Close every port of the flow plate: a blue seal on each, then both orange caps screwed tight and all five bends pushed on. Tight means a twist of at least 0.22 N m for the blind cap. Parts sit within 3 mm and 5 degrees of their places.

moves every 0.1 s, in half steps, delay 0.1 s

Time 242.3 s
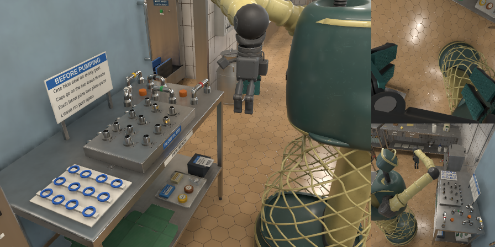C531 R540605453500600500533500594112e533541573

hold
B500500502
B500500508
B500500517
B500500526
R501500498 B500500535
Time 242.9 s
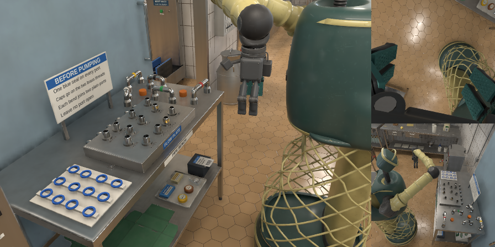C531 R544605448500600500529500596112e532541568

R502500499 B500500543
R502500499 B500500550
B500500556
R501500498 B500500563
B500500569
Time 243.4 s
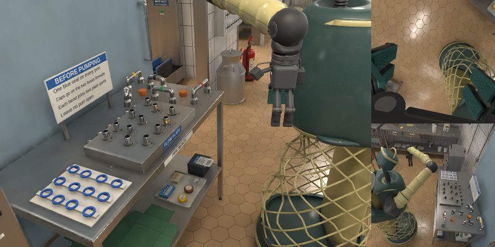C531 R564605430500600500510500600112e528541545

B500500572
B500500577
B500500580
B500500582
R502500501 B500500582
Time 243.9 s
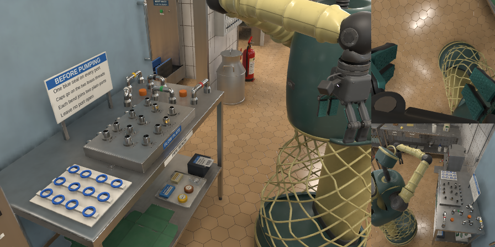C531 R597605411500600500481500598112e530541511

B500500584
B500500583
B500500580
B500500578
B500500575
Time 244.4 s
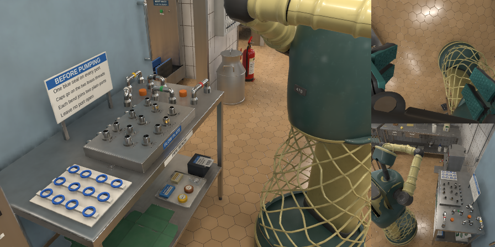C531 R637605403499600500452500588112e543541477

B500500570
B500500565
B500500559
B500500554
B500500545
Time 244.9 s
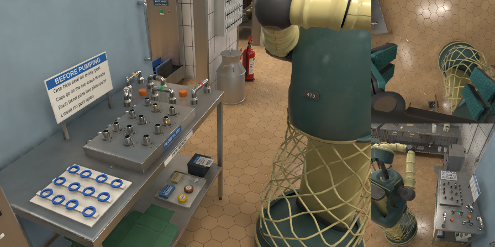C531 R667605404499600500434500576112e557541458

R498500499 B500500538
B500500530
B500500521
B500500513
R498498501 B501500504
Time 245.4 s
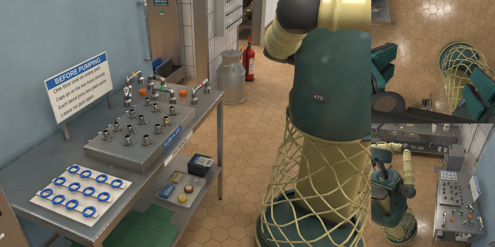C531 R682605407499600500426500567112e569541447

B507500499
B516500497
B526500496
B536500494
B544500492
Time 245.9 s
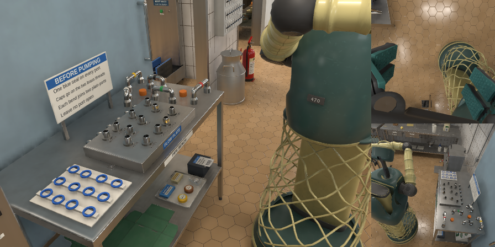C531 R675605401499600500426500568112e563541442

B551499491
B558499490
B563499491
B567499490
B569499490
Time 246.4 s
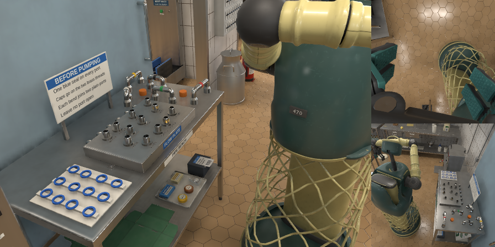C531 R646605375499600500429500571112e535541420

B569500490
B567500490
R502500501 B563499489
B559499490
B552500493
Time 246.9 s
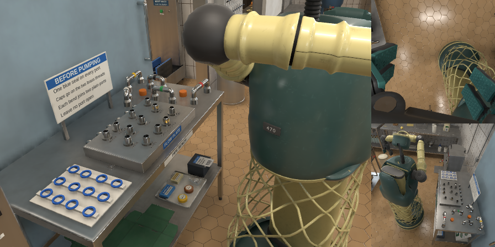C531 R616605350500600500432500573112e506541399

B544500494
B536500494
B526500495
B515500497
B506500498
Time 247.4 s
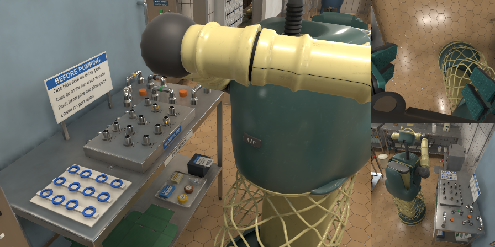C531 R601605338500600500433500574112e493541390

B501500494
B499500485
B499500474
R496500501 B500500465
B500500457
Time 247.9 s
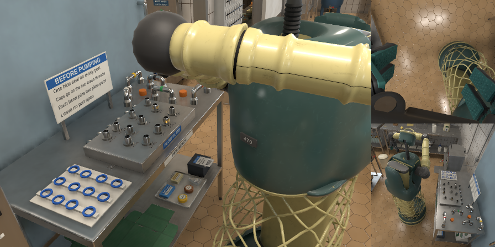C531 R593605337499600500438500578112e489541393

R498500499 B499500448
B499500441
B500500435
B500500429
B500500424
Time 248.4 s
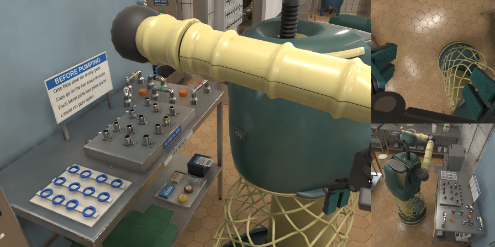C531 R561605337500600500458500591112e472541418

R499498502 B500500421
B500500419
B500500418
B500500419
B500500420
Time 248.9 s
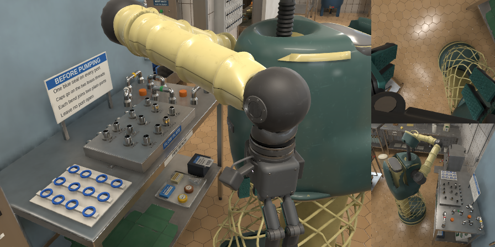C531 R522605348500600500487500599112e461541452

B500500423
B500500428
B500500432
B500500438
B500500445
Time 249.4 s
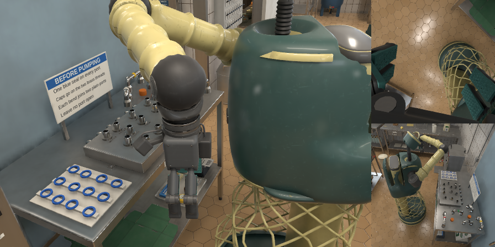C531 R494605366500600500512500599112e460541478

B500500453
R502500499 B500500461
B500500470
B500500480
R501500498 B500500490
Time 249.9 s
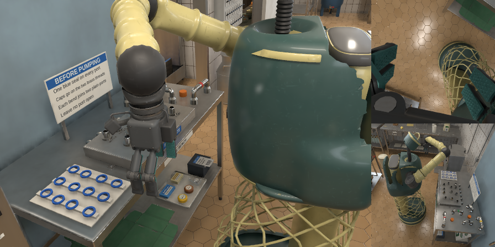C531 R479605380500600500527500596112e463541499

R501500496
hold
hold
hold
R490506514500500500460
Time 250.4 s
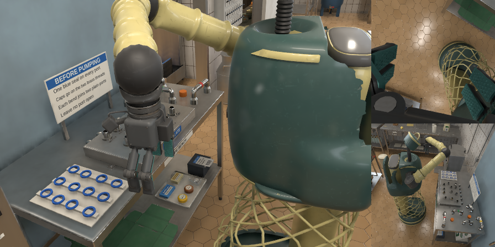C531 R479605380500600500527500596112e464541499

R479516527500502500460
R462528551498504499460
R449538568498504499460
R441544580500504500479
R441546580501506498500
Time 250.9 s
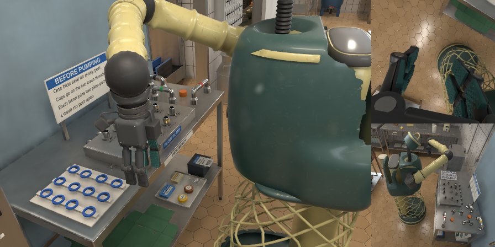C531 R468614394500600500530501595053e459545514

R441544580502506501500
R439546580502504501500
R438544582500506500500
R438546582500506500500
R438544582502506501500
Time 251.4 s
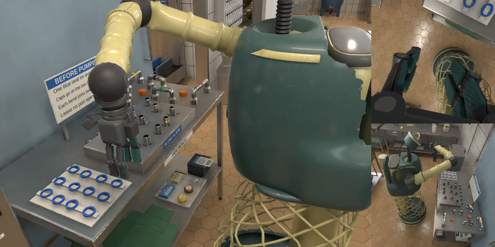C531 R453625414500600499535500594053e455551532

R441544580
R438546582500504500500
R439546580500506500500
R438546582502506501500
R438546582502506501500
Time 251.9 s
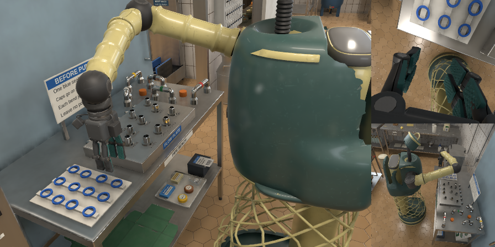C531 R435638439500600500539500592053e455561556

R441544580500506500500
R441544580500506500500
R441546580
R441548579501504502500
R445556573501506502500
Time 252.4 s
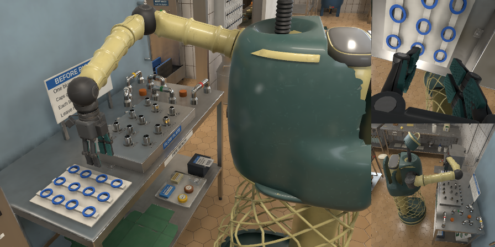C531 R419651461500600500544500590053e458569572

R452568563
R472584540500502500500
R489594516
R498576501
R501550498
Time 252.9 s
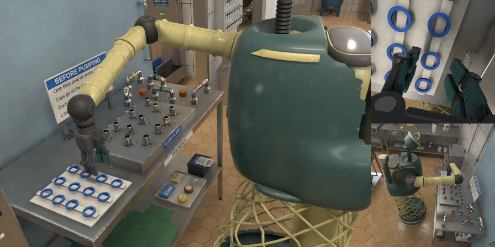C531 R412672470501600500546500589053e457581577

R502522499
hold
hold
hold
R503502497
R507506492
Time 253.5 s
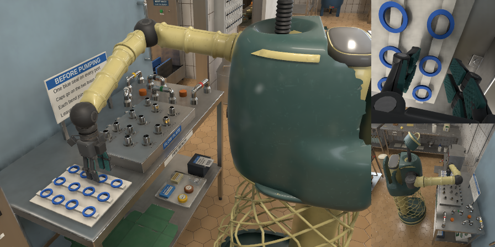C531 R412675470500600500546500589053e457582576

R509514490
R508518494
R504518499
R500514500
hold
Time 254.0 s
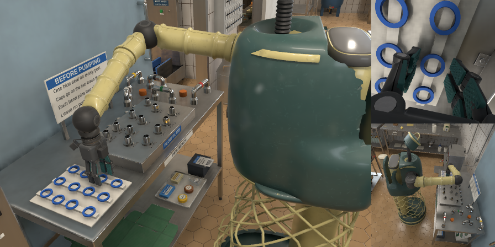C531 R414678469500600500546500589053e456584575

R501502498
R502500499500500500482
hold
R500500500
hold
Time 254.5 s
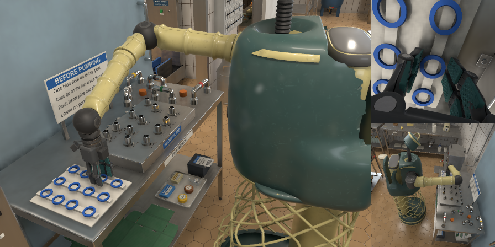C531 R414680468500600500546500589039e456585575

hold
hold
R500484500
R500466500
R500438500
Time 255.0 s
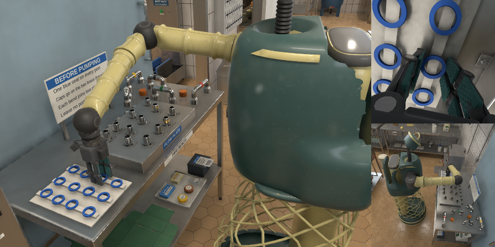C531 R414679469500600500546500589038e456584575

R501416502
R505406512
R512412531e523456534
R524442559e533470558
R534472583e543482580
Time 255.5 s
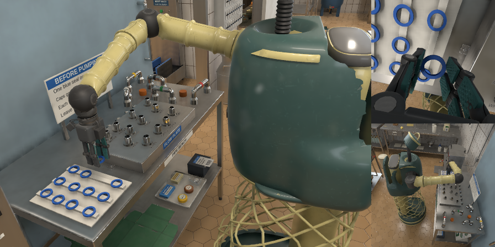C531 R416656473500600500546500589038e462571584

R541492594e549490588
R541498595e553496589
R541502595e556498585
R541504595e559504584
R537512592
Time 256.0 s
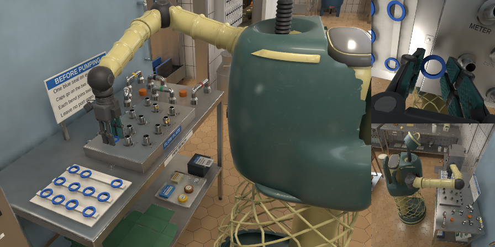C531 R427654498500600499546501589038e477570607

R533524579
R521534548
R509532519
R503520503
hold
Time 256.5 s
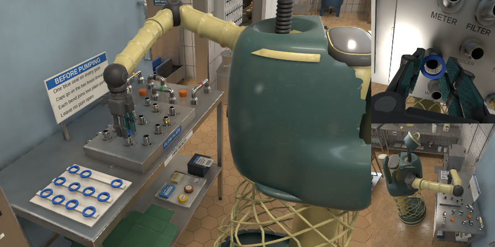C531 R433660512500600499546500589038e485573616

hold
hold
R499508498
R499514496
R502524494
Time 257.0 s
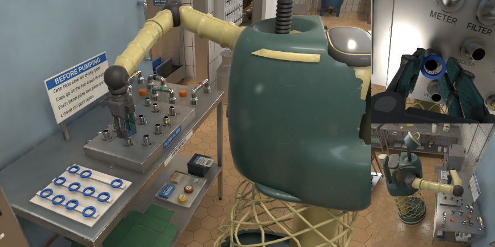C531 R433661512500600500546500589038e484573616

R501528496
R501528498
R500520500500500500510
R500512500
R500504500
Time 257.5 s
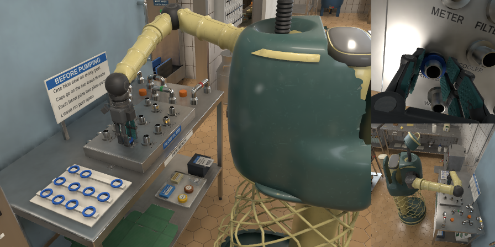C531 R433668511501600500546500589049e483576615

hold
hold
hold
R500484500
R499464498e506486502
R487440488e500472492
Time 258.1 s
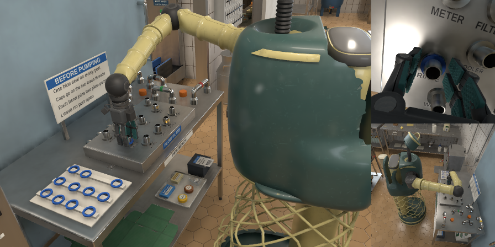C531 R433667511501600500546500589049e483576616

R473428471500500500504e488464476
R451446448e465474450
R434478433e446494430
R425496423e438506419
R423500423e441510418
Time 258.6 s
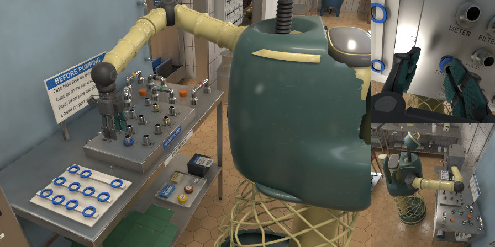C531 R423654502501600500546500589053e476570606

R425500422e444512415
R425502422
R428516425
R436536433501498502500
R462566460
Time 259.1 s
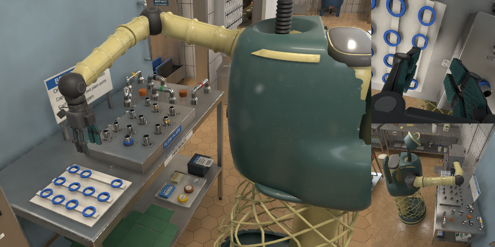C531 R401656479501600500546499589053e459575579

R486586485
R498574499
R499548502
R502524501
hold
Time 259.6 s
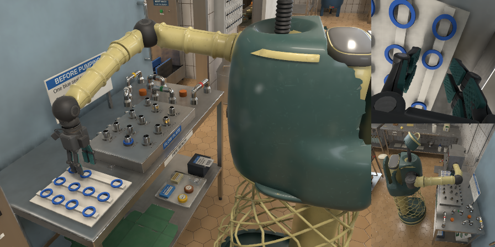C531 R397673476501600500545499589053e456583575

R500500500
R499500502
hold
hold
R500504500
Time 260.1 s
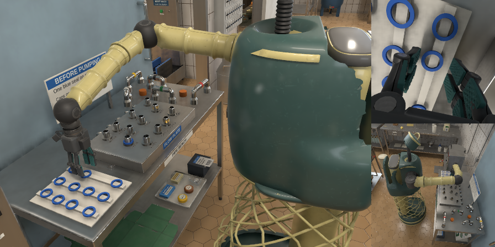C531 R397673476500600500545500589053e456583576

R498510499
R499520498
R501526498
R502526501
R500518500
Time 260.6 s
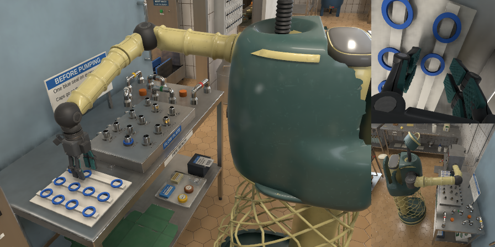C531 R397678476500600500545499589053e456586575

R500508500
R501502498
R501500498500500500482
hold
hold
